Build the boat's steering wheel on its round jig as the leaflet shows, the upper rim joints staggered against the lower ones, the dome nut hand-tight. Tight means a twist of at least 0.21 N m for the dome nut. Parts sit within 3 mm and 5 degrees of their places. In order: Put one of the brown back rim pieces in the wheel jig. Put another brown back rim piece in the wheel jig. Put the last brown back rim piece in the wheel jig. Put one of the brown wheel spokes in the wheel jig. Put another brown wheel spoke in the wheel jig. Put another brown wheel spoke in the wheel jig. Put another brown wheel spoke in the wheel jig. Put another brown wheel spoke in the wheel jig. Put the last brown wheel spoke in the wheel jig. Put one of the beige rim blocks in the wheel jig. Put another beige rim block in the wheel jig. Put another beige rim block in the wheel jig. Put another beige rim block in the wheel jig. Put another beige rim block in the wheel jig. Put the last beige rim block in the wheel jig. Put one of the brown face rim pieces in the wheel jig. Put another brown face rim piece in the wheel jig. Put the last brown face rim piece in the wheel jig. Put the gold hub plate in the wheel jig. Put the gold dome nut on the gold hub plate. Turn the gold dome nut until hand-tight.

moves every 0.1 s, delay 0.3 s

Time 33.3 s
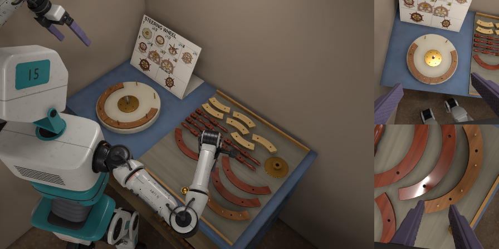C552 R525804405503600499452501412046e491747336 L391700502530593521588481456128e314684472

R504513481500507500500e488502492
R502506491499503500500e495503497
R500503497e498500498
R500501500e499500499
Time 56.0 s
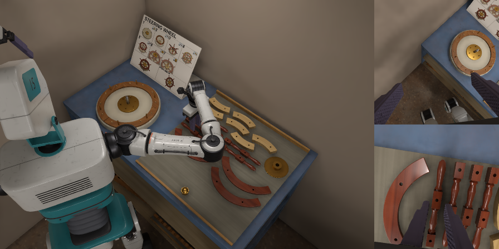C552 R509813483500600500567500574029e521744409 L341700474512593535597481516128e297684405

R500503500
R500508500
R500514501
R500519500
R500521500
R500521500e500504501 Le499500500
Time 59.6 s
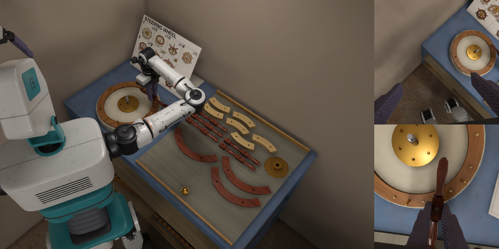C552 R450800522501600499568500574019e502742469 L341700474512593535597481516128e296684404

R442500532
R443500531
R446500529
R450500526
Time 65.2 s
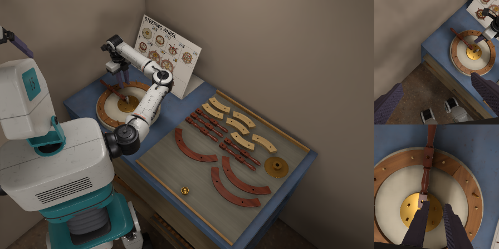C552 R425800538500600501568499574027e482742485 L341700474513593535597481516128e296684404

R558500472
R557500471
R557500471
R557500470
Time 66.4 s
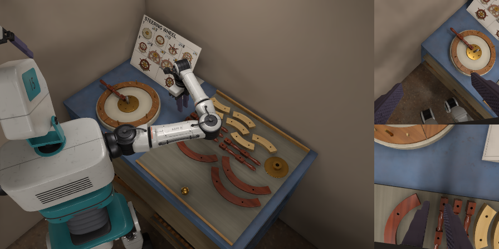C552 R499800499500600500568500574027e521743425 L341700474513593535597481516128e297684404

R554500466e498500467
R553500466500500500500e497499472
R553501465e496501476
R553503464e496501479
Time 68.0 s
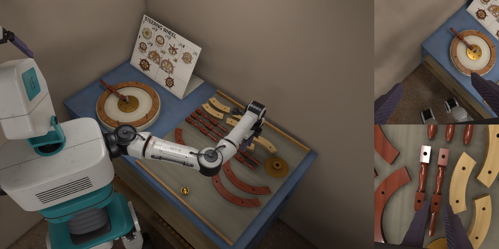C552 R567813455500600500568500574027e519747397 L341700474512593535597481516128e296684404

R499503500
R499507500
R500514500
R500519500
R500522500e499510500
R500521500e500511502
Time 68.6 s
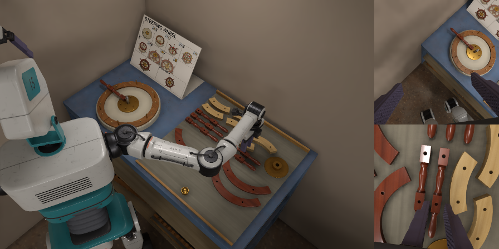C552 R566815455500600500568500574027e519748396 L341700474512593535597481516128e296684404

R500516500
R500509500
R500504500
hold
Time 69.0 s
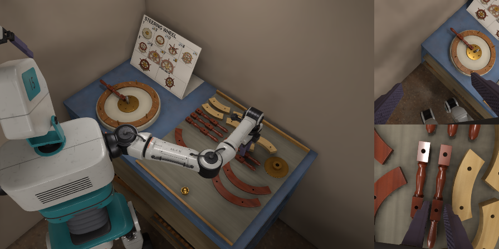C552 R566824454500600500568500574027e519751397 L341700474512593535597481516128e296684404

hold
R500500500500500500473
hold
hold
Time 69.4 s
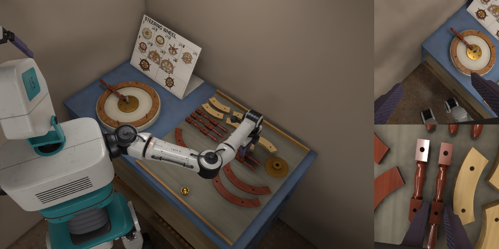C552 R566826455500600500568500574027e518752397 L341700474512593535597481516128e296684404

hold
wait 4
R500494500
R499486501500501500500
R496476503500502500500
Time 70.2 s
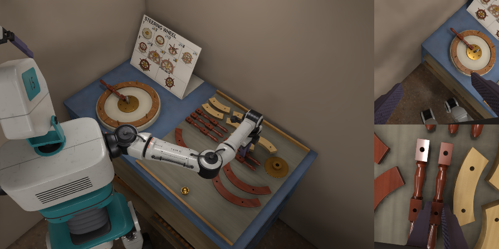C552 R566826455500600500568500574019e518752397 L341700474512593535597481516128e296684404

R492466506500503500500e500490498
R484460513500506500500e501490501
R475459520500510501500
R464467528499513501500
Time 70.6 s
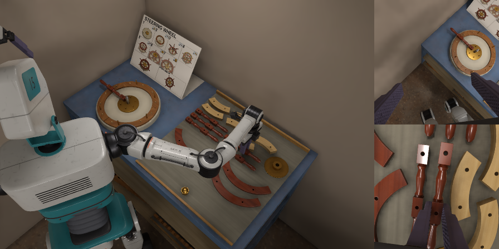C552 R565816456501600500570499572019e519748396 L341700474512593535597481516128e296684404

R455476533499516501500
R448487535500518500500e503500514
R445496534501519500500e503505515
R443499534501520501500e504502521
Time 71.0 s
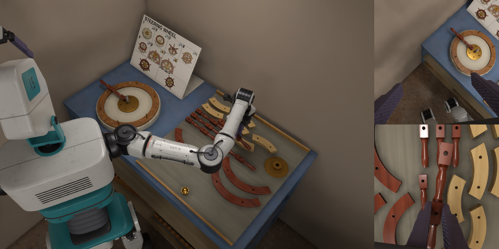C552 R550801467500600500582500557019e520743399 L341700474512593535597481516128e296684404

R442500532500521502500e504499525
R440501530500521501500e503499528
R440500529500520501500e502500531
R439500527500521501500e501500535
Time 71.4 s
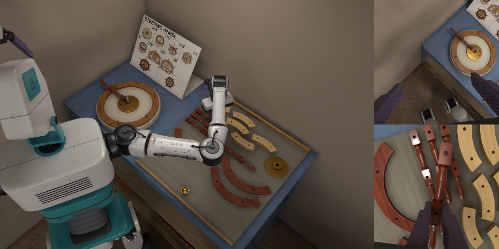C552 R525800482501600500595500530019e521744408 L341700474512593535597481516128e297684404

R438500525501521501500e499499538
R438500523501521500500e496499541
R438500522500522500500
R437500521500522501500
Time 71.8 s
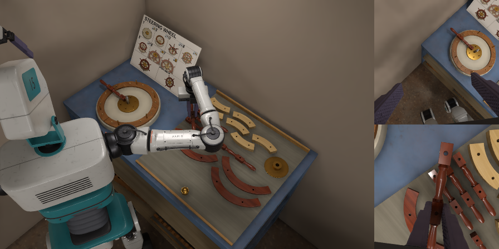C552 R498800494500600500600500500019e521743424 L341700474512593535597481516128e297684404

R437500520501522501500
R437500519501522501500
R436500518500522501500
R436500517500522501500
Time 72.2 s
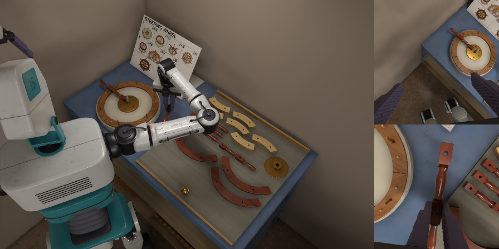C552 R471800503501600500595499467019e517743445 L341700474512593535597481516128e297684404

R436500515500522500500e465497548 Le499500500
R435500513501521500500
R434499512501521500500
R435500510501522501500
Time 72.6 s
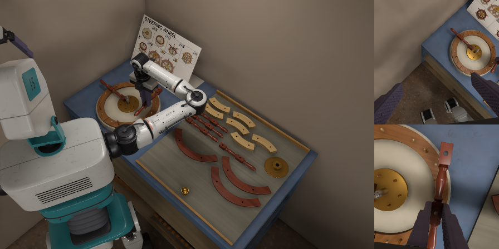C552 R443800510500600499579499438019e503742468 L341700474512593535597481516128e296684404

R435500509501522501500
R438500506501520501500
R443500504500518501500e452495521
R453503502500515501500e459496515
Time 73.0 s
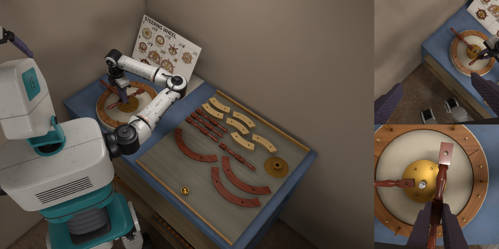C552 R414800515500600500555500416019e482742485 L341700474512593535597481516128e296684404

R464505501501512500500
R477512500501508501500
R487517500500504501500
R495514500500502501500
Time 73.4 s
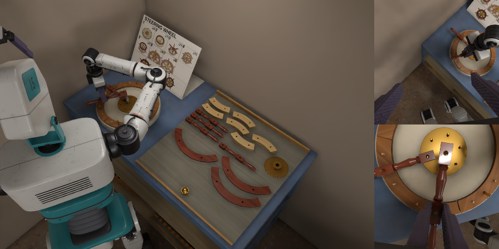C552 R392801516501600500534500406019e463741492 L341700474512593535597481516128e296684404

R499509500
R501505500
hold
hold
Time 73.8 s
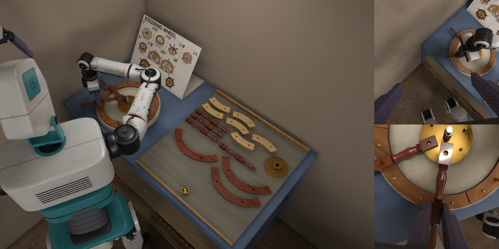C552 R389807516499600500530500405019e461744493 L341700474512593535597481516128e296684404

hold
R500501500
R500503500
R500505500500500499500
R499506500
R499506500
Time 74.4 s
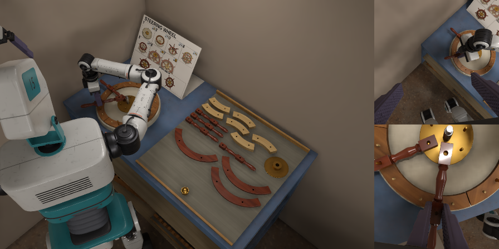C552 R389808516499600500530500405019e461744493 L341700474512593535597481516128e296684404

R500506500
R501506500
R501506500
R500505500
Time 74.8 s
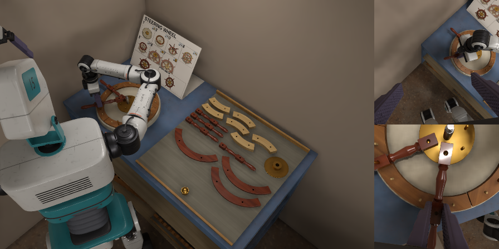C552 R389810516500600500530500405019e460745493 L341700474512593535597481516128e296684404

R500505500
R500506500
R500506500
R500505500
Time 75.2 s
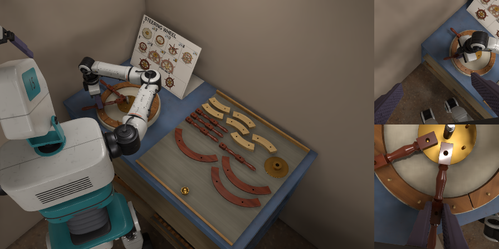C552 R389813516500600500530500405019e460746493 L341700474512593535597481516128e296684404

R500505500
R500506500
R500506500
R500504500
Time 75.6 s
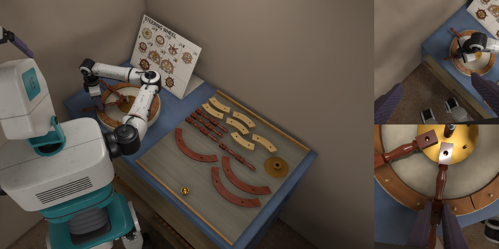C552 R389815516500600500530500405019e460747493 L341700474512593535597481516128e296684404

R500502500
hold
hold
R500500500500500500515
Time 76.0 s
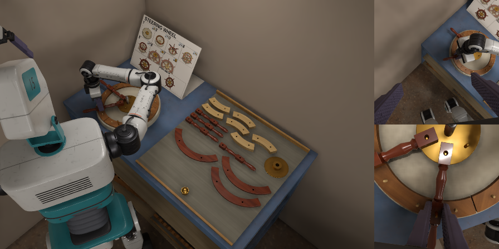C552 R389817516500600500530500405019e460748493 L341700474512593535597481516128e296684404

R500500500500500500508
hold
hold
hold
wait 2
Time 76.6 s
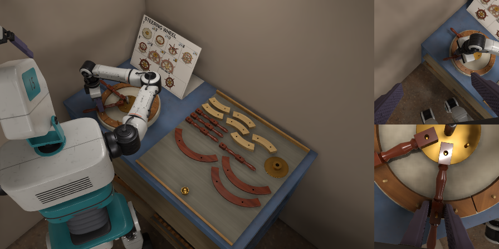C552 R389817516500600500530500405034e460748493 L341700474512593535597481516128e296684404

hold
R500497500
R500492500
R502483500500499500500
R505473500500498500500
R511469499500495500500
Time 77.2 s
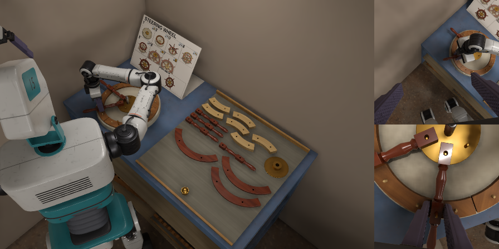C552 R389816516500600500530500405027e460748493 L341700474512593535597481516128e296684404

R520472498500491500500
R533479498500486500500
R543488497499481500500
R552496496499477500500
